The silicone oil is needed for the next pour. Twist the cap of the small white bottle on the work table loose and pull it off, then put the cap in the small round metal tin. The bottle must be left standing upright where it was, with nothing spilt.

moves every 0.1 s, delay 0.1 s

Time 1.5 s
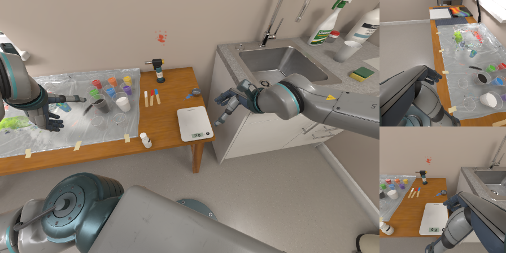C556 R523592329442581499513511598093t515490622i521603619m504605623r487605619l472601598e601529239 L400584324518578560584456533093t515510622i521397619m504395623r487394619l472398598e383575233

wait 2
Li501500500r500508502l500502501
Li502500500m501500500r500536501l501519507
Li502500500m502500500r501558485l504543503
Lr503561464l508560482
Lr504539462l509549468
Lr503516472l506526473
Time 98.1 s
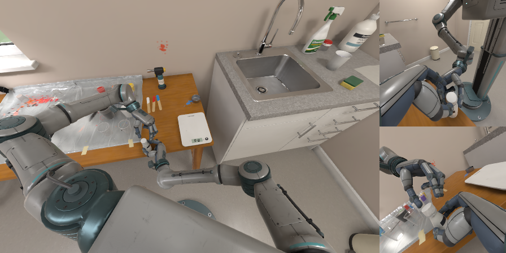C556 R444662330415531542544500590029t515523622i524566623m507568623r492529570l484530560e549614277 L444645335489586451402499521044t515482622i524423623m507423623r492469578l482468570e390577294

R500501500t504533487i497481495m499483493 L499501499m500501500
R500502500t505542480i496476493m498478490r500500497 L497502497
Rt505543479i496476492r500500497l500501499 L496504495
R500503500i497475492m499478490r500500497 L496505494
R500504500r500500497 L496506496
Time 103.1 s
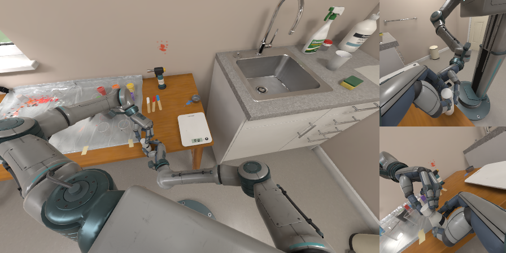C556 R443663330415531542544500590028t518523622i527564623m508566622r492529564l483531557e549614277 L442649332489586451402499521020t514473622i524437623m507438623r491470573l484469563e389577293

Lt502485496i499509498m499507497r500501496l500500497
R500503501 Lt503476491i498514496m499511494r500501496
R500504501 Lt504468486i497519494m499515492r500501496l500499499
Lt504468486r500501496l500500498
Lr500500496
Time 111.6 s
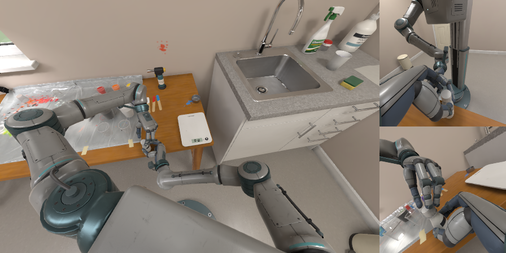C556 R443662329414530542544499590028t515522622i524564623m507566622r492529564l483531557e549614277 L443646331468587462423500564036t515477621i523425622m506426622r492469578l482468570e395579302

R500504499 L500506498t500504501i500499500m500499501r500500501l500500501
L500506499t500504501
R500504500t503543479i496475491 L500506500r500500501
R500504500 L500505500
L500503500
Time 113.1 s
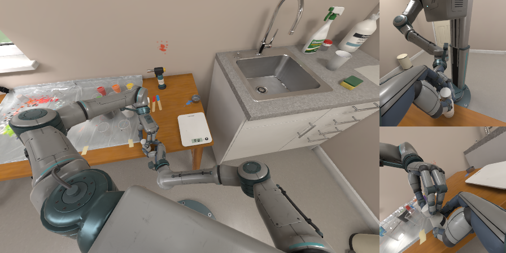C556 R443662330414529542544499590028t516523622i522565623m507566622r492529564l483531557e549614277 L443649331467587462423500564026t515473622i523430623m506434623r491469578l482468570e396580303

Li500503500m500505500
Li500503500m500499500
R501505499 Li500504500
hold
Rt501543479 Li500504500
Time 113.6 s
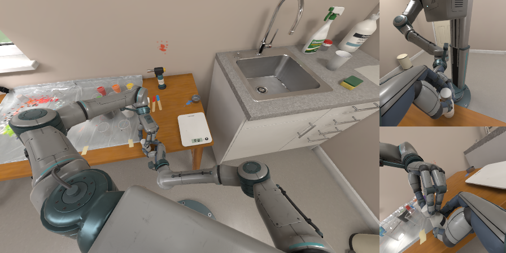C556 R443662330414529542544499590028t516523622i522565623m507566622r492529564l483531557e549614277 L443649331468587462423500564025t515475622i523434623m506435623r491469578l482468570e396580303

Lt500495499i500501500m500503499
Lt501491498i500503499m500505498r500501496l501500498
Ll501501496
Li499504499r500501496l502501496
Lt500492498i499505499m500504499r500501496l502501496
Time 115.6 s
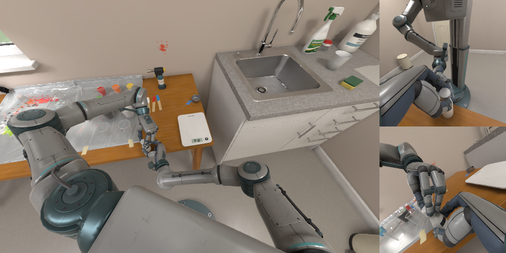C556 R443662330414529542544499590028t515523622i522565623m507566622r492529564l483531557e549614277 L442649330467587462423500564022t515473622i524435623m507435623r491469578l482468569e395579302

Lr500501496l502501496
Lr500501496l502501496
Lt501487496r500501496l501501496
Lr500501496l501501496
Lt502483494i498508498m500510496r500501496
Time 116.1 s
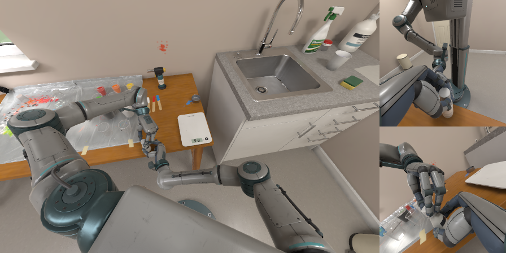C556 R443662330414529542544499590028t515523622i522565623m507566622r492529564l483531557e549614277 L442649330468587462423500564021t515472622i524436623m506436623r491470573l484470563e395579302

Lt503470487i497515496m500517493r500501496l500499498
Rt500542480i498475492 Lt505460478i497521493m499522489r500501496
Li497521493m499523489r500501496l500499499
Lt505460478i497521493r500500496l500499498
Ri495477493 Lr500500496
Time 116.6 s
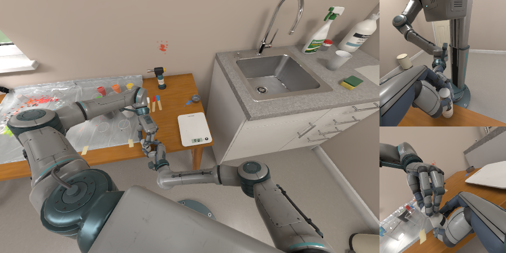C556 R443663330414529542544499590028t515523622i526564623m507566622r492529564l483531557e549614277 L442649330468587462423500564018t515470621i523437622m504437623r492472568l483469559e395579302

hold
Lr500500497
hold
hold
Ri496476492 L500500503500494500500
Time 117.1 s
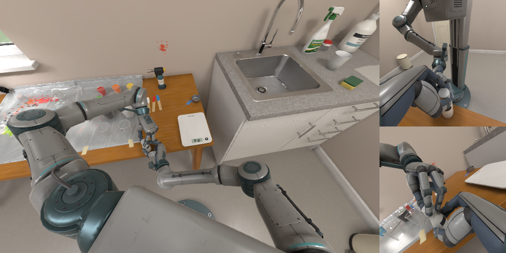C556 R443662330414529542544499590028t515523622i525565623m507567623r492529564l483531557e549614277 L442649330468587462424500564017t515470621i523437623m500438622r492472565l483469557e395579302

L501500504500489500500
L500501503500492500500t504461478i497522492m505521489r500500498
hold
hold
L500500502500494500500
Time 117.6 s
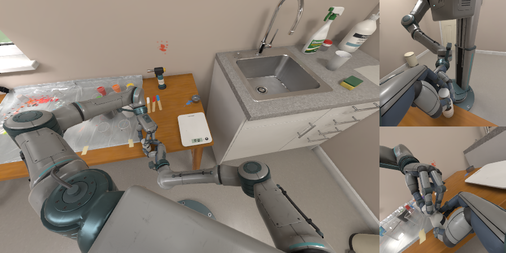C556 R443663330414530542544500590028t515523621i527565623m508567623r492529564l483531557e549614277 L443649331472587459417500557018t514470621i523437623m503437622r492472565l483469557e394579301

L500500503499489500500
L500500502499491500500
hold
Rt501541481m498477489
hold
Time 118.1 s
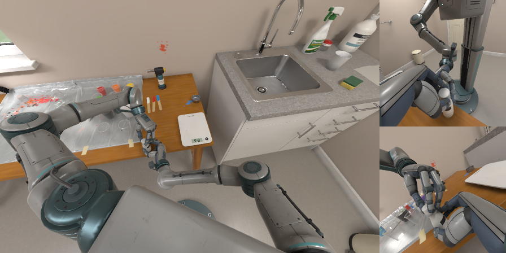C556 R443663330414530542544500590028t515524621i527565623m508567623r492529564l483531557e549614277 L443649331476586456412500547018t513470621i523437623m503437623r492472565l483469557e393579299

Ri493475491 L501500501500499500500
Rm493479490 L500500502500494500500t505461479
L500500502500490500500
L500500502500492500500
Rt502541481i491474491m499477488
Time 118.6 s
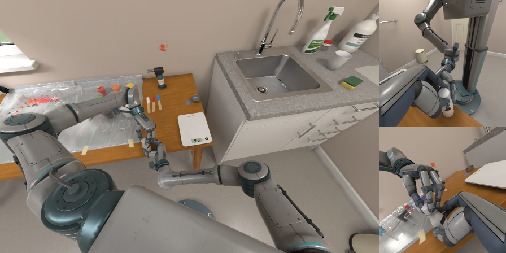C556 R444663330414530542544500590027t515524621i529565623m505567623r492529564l483531557e549614277 L443649331480587454408499539018t511470621i523437623m504436623r492472565l483469557e391578297

hold
hold
L501501502500494499500
L500501503500489499500
Ri493471490 L500501502500492499500
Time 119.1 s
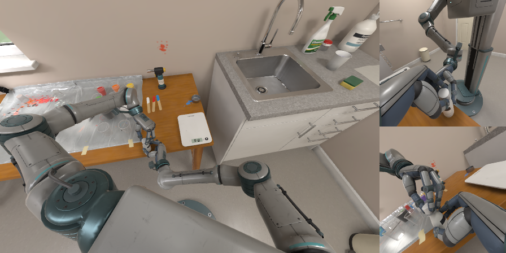C556 R444663330414530542544499590027t516524621i526566623m505567622r492529564l483531557e549614277 L443649331483587453405500532018t510470621i523437623m504436623r492472565l483469557e390578295

L500501502
L501501502499499500500t510462479m501524487
hold
Rt500540481i489471489m499477489
L501501501500499499500
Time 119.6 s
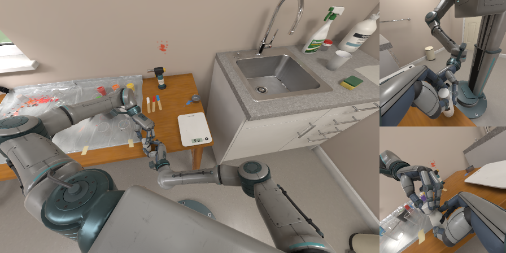C556 R444663330414530542544500590027t517524621i530565623m506567622r492529564l483531557e549614277 L443649332485586452404499528018t510470621i523437623m506436623r492472565l483469557e390578295

L500500500500494499500t511461479m498523488
Ri491470489m503476488 L500500499500489500500
L500500499499492500500
L500500499499497499500
Lt513461479
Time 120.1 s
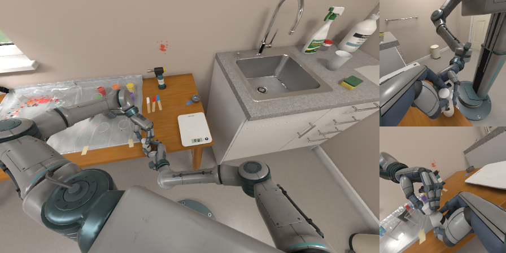C556 R444663330414530542543499590027t515524621i522566623m504566622r492529564l483531557e549614277 L443649331490587451402499518018t509470621i523438622m510435623r492472565l483469557e388577292

Ri498470490m501477489
L501500500499498499500
L501500501499493499500t514460478
Rt500540481i500471490 L501500502499490499500
L501500502499492499500t515460478m494524487
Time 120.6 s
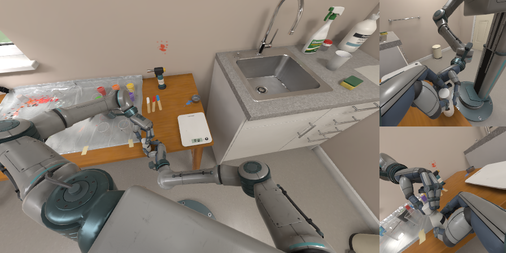C556 R444663330414530542543499590028t515524621i519567623m504566622r492529564l483531557e549614277 L442649332493587451401499512018t510470621i523438622m510435623r492472565l483469557e387576290

hold
Ri494470489m500478489
hold
L501500501500499499500
Rm504475487 L500500502500494499500
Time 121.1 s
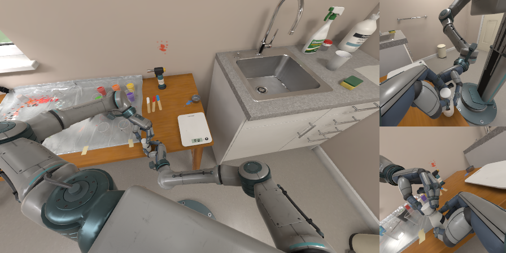C556 R444663330414530541543500590027t514524621i525566623m500566622r492529564l483531557e549614277 L442650332496587450400499507019t512471621i523437623m510436623r492472565l483469557e387576289

L500500503499489499500t514459477m495524487
L500500502500491499500
Rt499540482i494469488m500479490
Rt500540482i494469488m498480491 Li497523491m500515492
Li497526490m501506497
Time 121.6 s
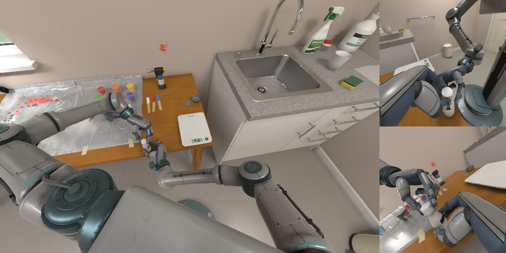C556 R444663329414530541543500590027t513524621i526565623m509566622r492529564l483531557e550614277 L442650332501587450400500497012t516469621i523435623m504449617r492472565l483469557e385575287

Rt502541481m497482492 L501499501499500500500t507466481i498525492m501493504l501500500
Rm499479490 L502499499499506500500t506476489i501523494m501497503
L503499498500513499500t505479491i502521495m501497502
L504499497500516499500t504482493i500520495
Rt505542481i496472489 L504499496499515500500t502483493i499521495m500496502
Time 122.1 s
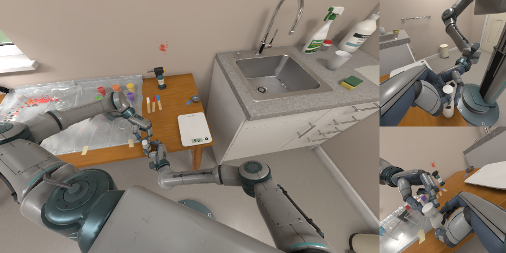C556 R444662329414529542544499590027t511523622i524564623m504565622r492529564l483531557e549614277 L443650332495587451400500509009t520467621i522432623m505454615r492472565l483469556e387576290

L502499497499510500500t500482493m500495503
Lt499482492i498518495
Ri498475490 Lt499482493i499516496
Rt507544480i498475491 Lt498482493i499515496
Ri500476492 L500500501500500500500
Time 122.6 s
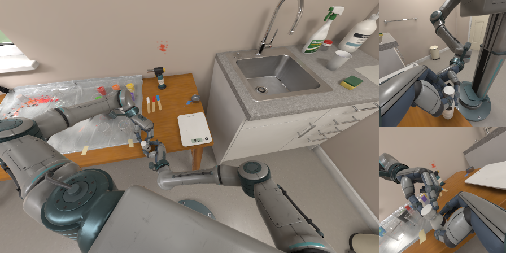C556 R444662329414529542544499590028t510521622i518563622m504564621r492529564l483531557e549614277 L443650331490587451402500520011t520470622i523434623m505452616r492472564l483469556e388577292

Rt507545479i503479493m501482492
Ri500476491 Lt498483494m500498501
Ri494473489m500483493 L500500499t497483493m500497501
Ri497474490m500484493
L500500501500500500500
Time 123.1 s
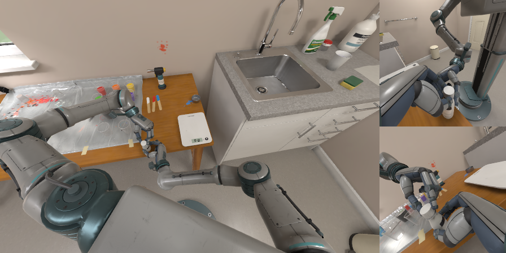C556 R444663329414530542544499590027t513521622i523563623m506563621r492529564l483531557e549614277 L443650331490587452402499520012t519470622i523434623m505450617r492472564l483469556e388577292

Lt497480493i498518496m500501501
Rm498486495
hold
Lt500485495i499512497
Lt501494498i500503499m500499500r500500499
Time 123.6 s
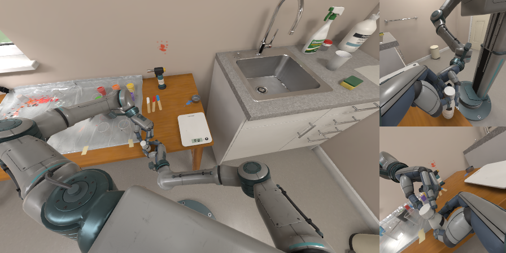C556 R444663329414530542544499590027t513521622i524563623m508564621r492529564l483531557e549614277 L443650331489587452402499520010t515469622i523436623m505451618r492472564l483469556e388577292

Lt501501500i500497500m500498500r500499500
Rt505545478 Lt501502499i500495500m500495500r499500500
Lt500504499i500493500m500494500r499500500
Lt499513500i500487500m500480504r500500503l500500506
Lt499512500i500491499m501480504l500501507
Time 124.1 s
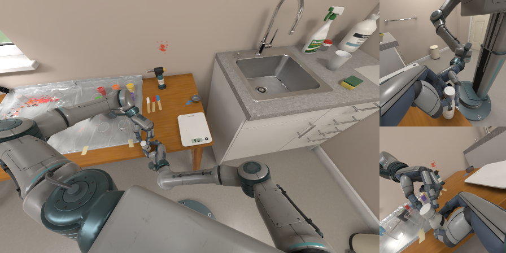C556 R443663329414530542544499590027t513521622i524563623m507564621r492529564l483531557e549614277 L443650331489587452402499520020t516473621i524430624m505445618r492472565l483469556e388577292

Lt499507501m501483504r500498508l500500506
Lm501491502l499499508
Rt506545479i496473490 Lr499498506
L499500500501501500500t500499500i500501500
L500497498505507498500m500499500r500499503l500499502
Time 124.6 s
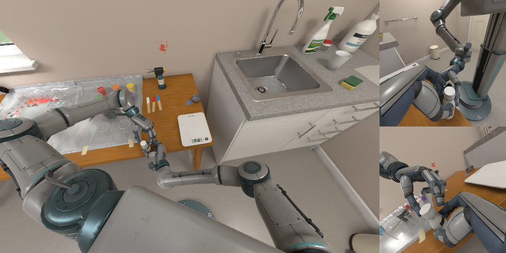C556 R443663329414530542544499590028t513522622i523564623m507565621r492529564l483531557e549614277 L443650331489587452402499520044t515483622i524422623m506424623r491469575l482468567e388577292

L501493495510513496500m500499500l500499502
L501491494517520493500
L500492494523525489500l500500502
L499493495524527486500
L498496496521528486500
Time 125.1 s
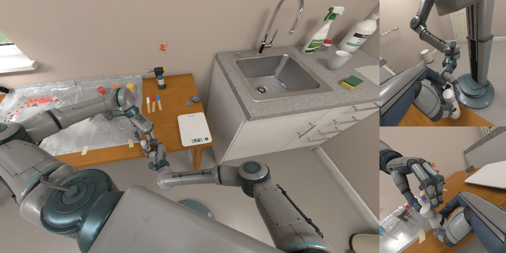C556 R443663329414530542544499590028t513522622i522564623m507565621r492529564l483531557e549614277 L443646330491598483414501552043t515482622i523423623m506423623r492469578l482468570e384574284

Rt507544478i498473490m499484494 L498498498512533490500
L498500500503540496500
L499501501500548499500
Ri500474491m498485494 L500501502499552500500
L500501501499554501500
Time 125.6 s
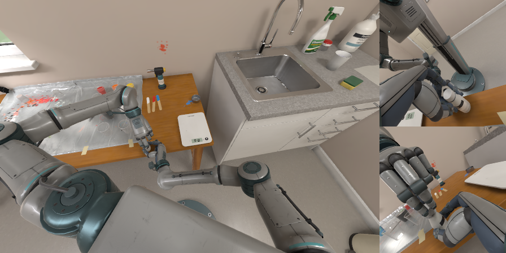C556 R443663329414530542544499590028t515522622i519565623m508564622r492529564l483531557e549614277 L443645329501600501472500596044t515482622i524423623m506423623r492468578l482468570e388576292

L499500500500554501500
L499500500500554501500
L500500500500554501500
Rt504544479m499484494 L500501500500554501500
L500501500500554500500
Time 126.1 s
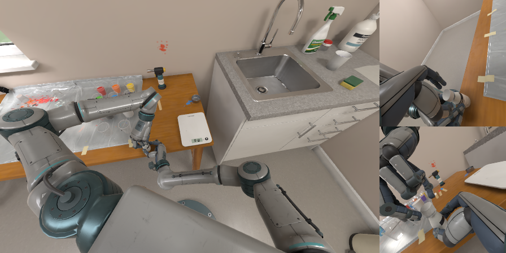C556 R444663330414530542544499590028t515522622i519565623m507565622r492529564l483531557e549614277 L443645329501600501566499575044t515482622i524423623m506423623r492468578l482468570e394575301

L501500500499553500500
L501500500500551500500
L500500500500543500500
L500500500500530500500
L500501500500516500500
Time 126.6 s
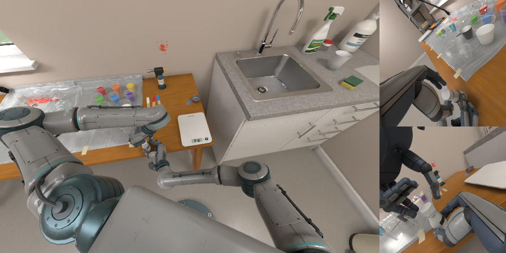C556 R444663330414530542544499590028t514522622i519565623m508565622r492529564l483531557e549614277 L443645329500600500600500495044t515482622i524423623m506423623r492468578l482468570e391574297

R499502500
hold
hold
R499502500498500499500t503544479 L499500501t500499500m500501500
R498502501496500498500 L498500502t500494499i500503500m500503499r500501499l501500499
